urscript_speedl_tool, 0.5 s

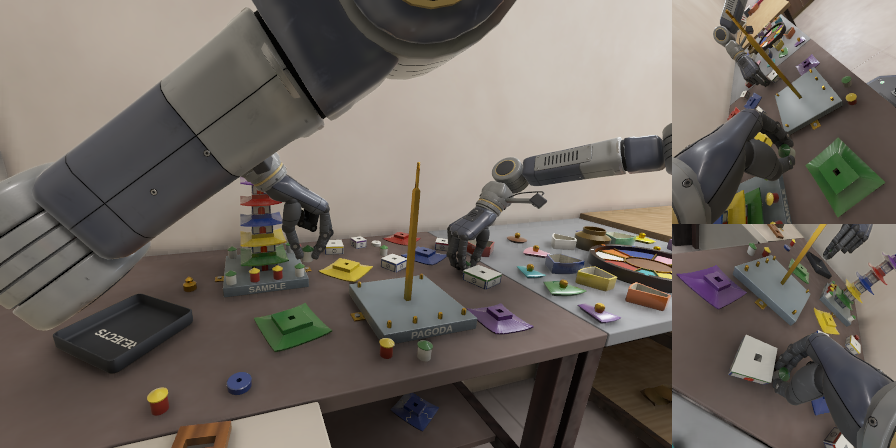R 317 315 708, 0 100 0, -93 0 -36, 12, tips 16 34 124, 24 61 125, 6 62 125, -10 40 63, -21 40 57. L -48 211 532, 0 100 0, -93 0 -36, 11, tips 15 -33 124, 23 -58 126, 7 -60 125, -10 -43 56, -22 -41 51. Camera 334, 0 29 96, 100 -1 0

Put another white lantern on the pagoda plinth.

speedl(in_tool([0.000, 0.000, -0.012, 0.00, 0.00, 0.00]), a=5) # right
rq_move(255) # right
set_thumb([-0.001, 0.004, -0.001]) # right
set_index([0.000, -0.003, -0.001]) # right
set_middle([0.001, -0.002, 0.000]) # right
set_ring([0.000, 0.001, -0.008]) # right
set_little([-0.001, 0.000, -0.005]) # right
speedl(in_tool([0.000, 0.001, -0.001, 0.00, 0.00, 0.00]), a=5) # left
rq_move(255) # left
set_thumb([0.000, 0.000, 0.000]) # left
set_index([0.000, 0.000, 0.000]) # left
set_middle([0.000, 0.000, 0.000]) # left
set_ring([0.000, 0.000, 0.000]) # left
set_little([0.000, 0.000, 0.000]) # left
